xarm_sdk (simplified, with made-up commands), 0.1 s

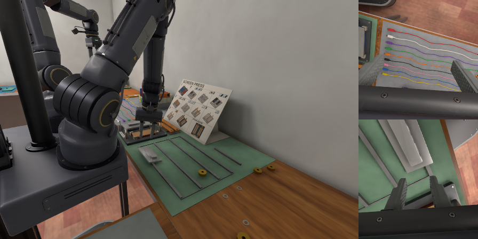R 323 -36 70, -12 7 -99, -85 50 14, 37. L 321 482 364, 0 0 -100, 0 100 0, 110. Base. Camera -60 -624 408, 66 66 -35, 72 -69 4
right.set_servo_cartesian([323.1, -35.6, 70.4, 172.2, -0.1, -120.4])
right.set_gripper_position(284)
left.set_servo_cartesian([320.8, 481.6, 364.5, -179.9, -0.1, -180.0])
left.set_gripper_position(850)
base.move(0.0, 0.0, 0.0)

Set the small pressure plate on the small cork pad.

right.set_servo_cartesian([310.5, -82.3, 64.1, 170.8, -0.1, -107.6])
left.set_servo_cartesian([320.7, 481.6, 364.6, -180.0, -0.1, -180.0])
